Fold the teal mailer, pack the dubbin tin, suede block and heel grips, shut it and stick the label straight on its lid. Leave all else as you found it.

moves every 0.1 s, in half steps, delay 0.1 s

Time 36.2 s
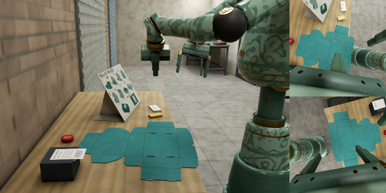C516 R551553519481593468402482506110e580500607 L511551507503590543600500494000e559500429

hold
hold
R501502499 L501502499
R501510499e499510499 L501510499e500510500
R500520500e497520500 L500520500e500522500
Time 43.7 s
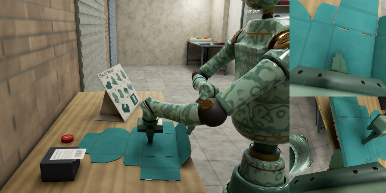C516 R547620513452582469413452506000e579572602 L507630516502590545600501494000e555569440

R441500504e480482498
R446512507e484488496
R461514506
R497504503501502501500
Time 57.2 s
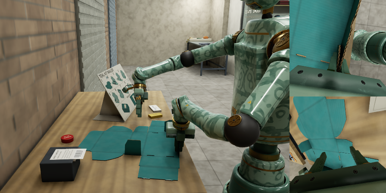C516 R492613555496586450506551586075e561547604 L535628489499597526600502494008e567571410

R510530513500506500500 L501490499510500498500
R512532511500506500500 L501490499510500498500
R510530510 L499490499510500498500
R510528507501504501497 L499492499510500498500
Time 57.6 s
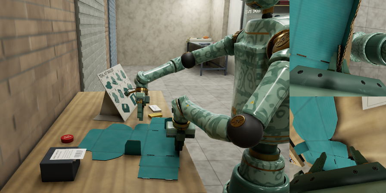C516 R494620557494586449509551585075e563550605 L535627489500595531600502494008e569570407

R502516480 L501496499
R499506455500502500494
R496496452501500499500 L501504501494500500500
R496488460504500499490 L503510503489500500500
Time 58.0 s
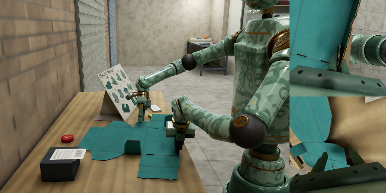C516 R495624553493586450511551585066e563552603 L535626488500594535600502494008e570570406

R497478469508500500500 L502510507489500500500
R498470470511500500489 L500510506490500502500
R498468470516500498500
R498470465516500498492 L501502499497502500500
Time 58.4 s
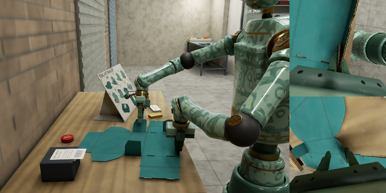C516 R494620546493589455511546588045e560549601 L535628489499596527600502494008e567571409

R496482452510500498500
R493500444
R495522442500500500500
R496538446
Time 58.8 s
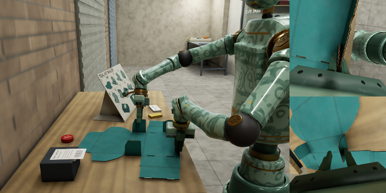C516 R493617536495592462512538592037e555546593 L535628489499596526600503494008e567571410

R498544462
R498540476
R500524489
R500504500
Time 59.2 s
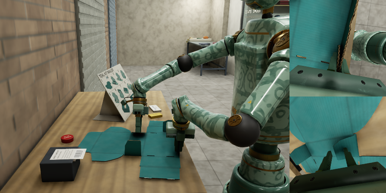C516 R492626527495592462512538592037e554552582 L535628489499596526600503494008e567571410

R502474516e498478526
R503450531503500500500
R505450549516500498500
R508466561528500497496
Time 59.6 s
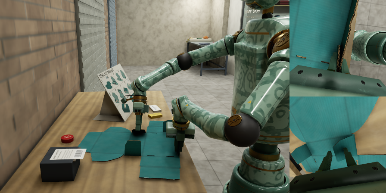C516 R492621530494593463512538592037e554547587 L535628489499596526600503494008e567571410

R507484565535500495500
R504500565535500495495
R495510540527500492500
R485514516518500487497
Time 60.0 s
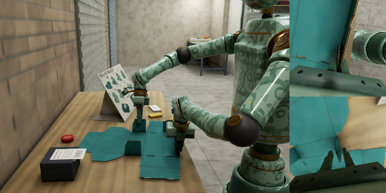C516 R494617544497599485513515598031e552540590 L535628489499596526600503494008e567571410

R480516503514498486500
R482514502512498487500
R489508500
hold
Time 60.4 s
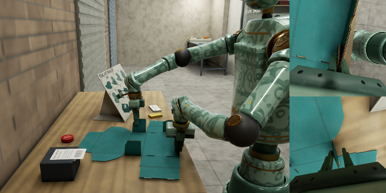C516 R490621546507600496513503599028e549543575 L535628489499596526600503494008e567571410

hold
R501498501
hold
R500498497500500500497
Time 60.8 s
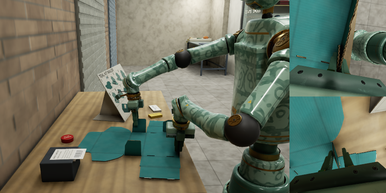C516 R490621546508600497513502599028e549543573 L535628489499596526600503494008e567571410

R500498494500500500496
R501500493500500500497
hold
R500500500500500500497
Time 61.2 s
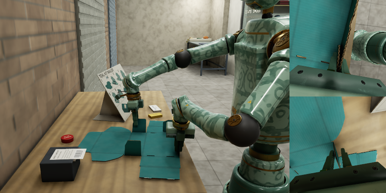C516 R489621545508600498513502599022e549543572 L535628489499596526600503494008e567571410

R500498500
R501498499500500500497
hold
R501500501500500500497
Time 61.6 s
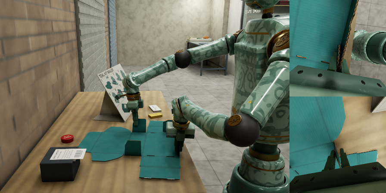C516 R489621545508600497513502599016e549543572 L535628489499596526600503494008e567571410

hold
R500498500500500500497
R500498500
R500498500500500500497
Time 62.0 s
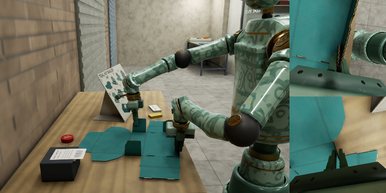C516 R489621545508600498513501599010e549543571 L535628489499596526600503494008e567571410

hold
hold
hold
R506496503
R514488503
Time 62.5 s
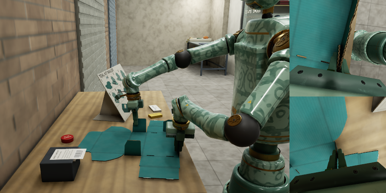C516 R489621544508600497513502599005e549543571 L535628489499596526600503494008e567571410

R527478501503502503497
R541472498503500506500
R547476495503500517500 L500500500
R545484491503498534500e517464583
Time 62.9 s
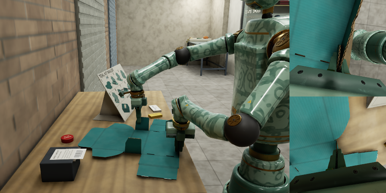C516 R494617545504600499514500599002e550539583 L536628489500597526600502493008e567571410

R546492489504498548500
R552498489504496557508
R555504486504494557500
R555510486501494542500
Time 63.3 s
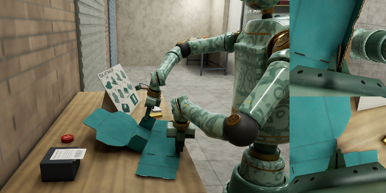C516 R503615545467594506515499599003e554533598 L536628488501597525600501492008e567571410

R552518486499496530508
R546528486499498513500
R539530491
R524524495499498499500
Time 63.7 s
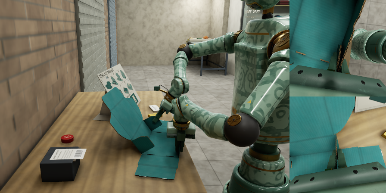C516 R513617543445583507514501599005e557539602 L536628488500597525600502492008e567571410

hold
R503508497
hold
hold
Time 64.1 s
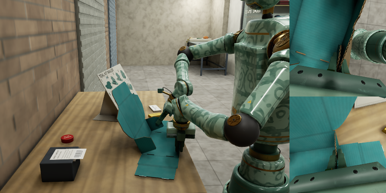C516 R516619542444583507514501599005e558541602 L536628488500597525600502492008e567571410

R501510499500498506500
R501514499502498516500
R501514499502498521500
R499512499502498524500
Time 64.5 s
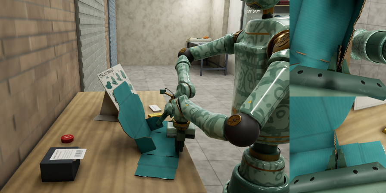C516 R516620542438578508514501599005e559544602 L536628488500597525600502493008e567571410

R499512499502498524500
R500510497503498523500 L497500503500498500500
R500510497502498516500
hold
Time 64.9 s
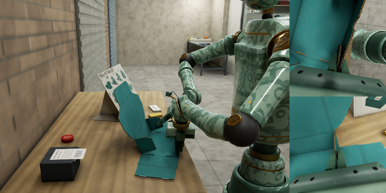C516 R516621542425565509514501599005e561551601 L536628489500597525600502493008e567571410

R500510500500498500500
R500512500
hold
R500510497
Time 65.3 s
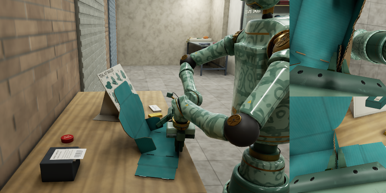C516 R516622542424564509514502599004e562552601 L536628489500597525600502493008e567571410

R500508497
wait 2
R501508499
R501512499
R501514499
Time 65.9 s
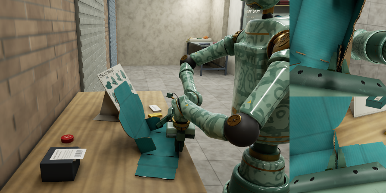C516 R516622542424564509514502599004e562553600 L536628489500597525600502493008e567571410

R499514499
R499514499
R500514500500498500500
hold
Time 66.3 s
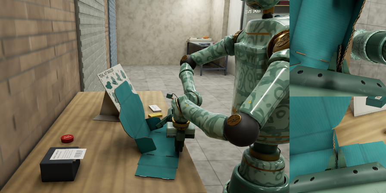C516 R516623542424565509513502599005e562553600 L536628489500597525600501493008e567571410

hold
R500512500501498501506
hold
R500514497
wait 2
L489484514501500501540
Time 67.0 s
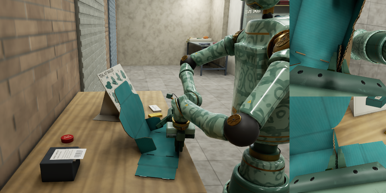C516 R516623542424565510514501599004e562553600 L536628489500597525600501493008e567571410

L478472526501500501540
L465474530501498501540
R501514501499498501506 L468492516500498500535
L483498497501500501500
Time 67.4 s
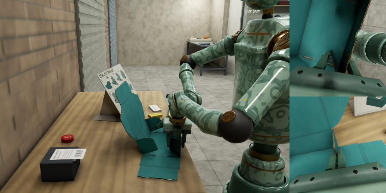C516 R515623542424565509513502599003e562553600 L531624493500597525600501494065e562569415

L502500474501500501496
R501514499 L505500446
L500500422e534490441
L496500412
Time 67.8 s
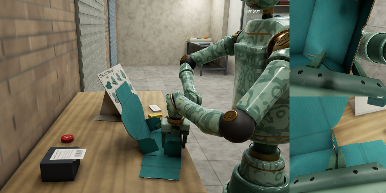C516 R515623542424565507511502599003e562552601 L530624487500597526600502494073e564568409

R501514504501502501500 L493498412501496499500
L479486424504480493500
L471474438508462486492
R501516504 L469472448512448481500
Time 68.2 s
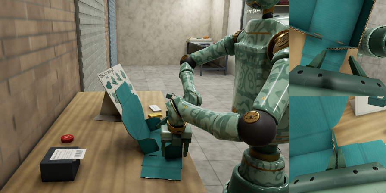C516 R515623541424565507512502599002e562552600 L528623468500596527600500500072e571564397

L472478454515438479481
L472486454515434476500
L471492452515434476481
L471496452517434477500
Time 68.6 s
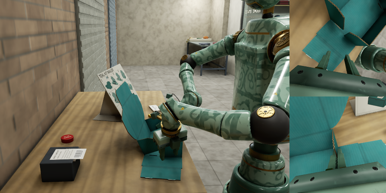C516 R515623541424565508512502599002e562552600 L521618457500593538589482543045e575559390

L472496451515434479483
L472496451515434479500
L472498451517434477492
L471498452517436477500
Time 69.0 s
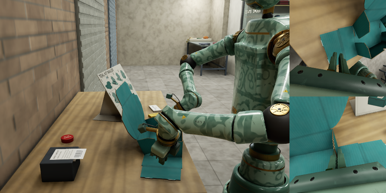C516 R515623541424565507512502599002e562552600 L515617447494588548552462576008e579556384

L474498455515440479500
L484498473510462487500
hold
hold
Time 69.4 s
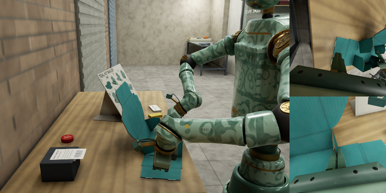C516 R515623541424565508512502599002e562552600 L510616438486584553511448585000e583554382

hold
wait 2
L500500503
hold
hold
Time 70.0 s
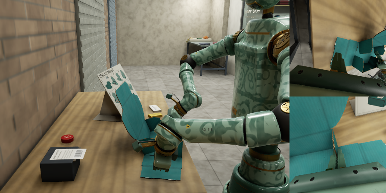C516 R515623541424565508512502599002e562552600 L510616438486584553511448585000e583554382

L499500501
hold
L499498507496500499510
L494486538484502496508
L489472572472502495510
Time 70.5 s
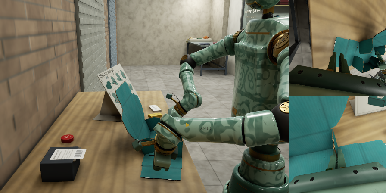C516 R515623541424565508512502599002e562552600 L510616439487585551511451586009e582554382

L486466587465502494500
L483466587462502494514
L483466587462502494500
L486466587463502495500
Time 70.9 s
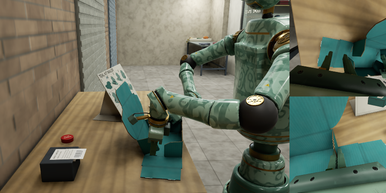C516 R515623541424565508512502599002e562552600 L507609458491596527511474596033e567553392

L493474588465502494500
L499488591466502492500
L503518578476502496500
L503546561490502499500
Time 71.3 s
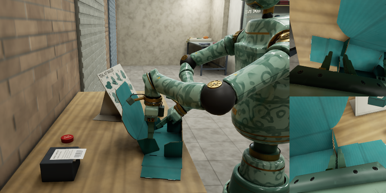C516 R515623541424565508512502599002e562552600 L506605477496600502512499599033e550549414

L501568531497500500500
L499572510
L499546501
L499516499
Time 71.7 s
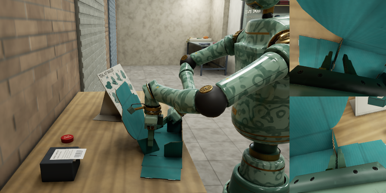C516 R515623541424565508512502599002e562552600 L506619483496600498512502599033e548555425

hold
L500500500501500499466
hold
L500500500500500500500
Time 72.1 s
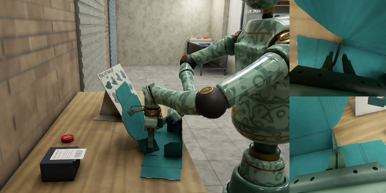C516 R515623541424565508512502599002e562552600 L506619483496600499512502599013e549556425

hold
L499502499
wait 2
R501514504501502501511
hold
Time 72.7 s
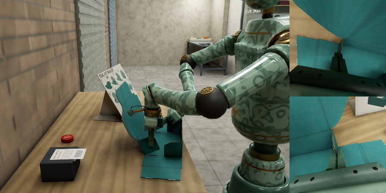C516 R515623541424565508512502599002e562552600 L506620483496600499512501599002e549556425

hold
hold
L501502499499500504500
L506506497500500517500
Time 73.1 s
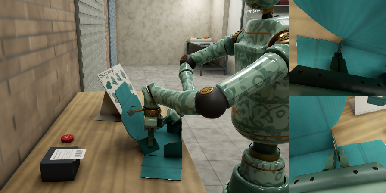C516 R515624542425565508513502599013e562552600 L506620483497600499512501599002e549556425

L511512497502500532500
R504510501 L513514496502500535500
L514518497502500535500
L514520497502500535500
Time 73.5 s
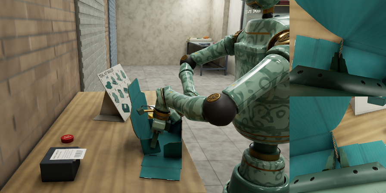C516 R515624542425566508513502599013e562552600 L508621483474597502512501599002e553559418

L514520497502500532500
L508514497500500517500
R501510501501500504486
hold
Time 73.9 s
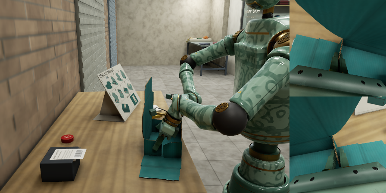C516 R515624542425566508512502599013e562552600 L510623483454589505512501599002e559564413

hold
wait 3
L500500500500500500500
hold
hold
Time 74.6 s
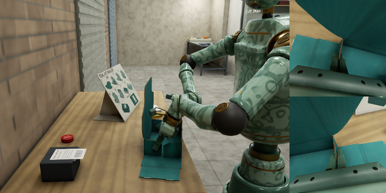C516 R515624541425566508512502599002e562553600 L510623483455589505512501599002e559564413

hold
L500500500500500500520
hold
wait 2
L501486501499500499500
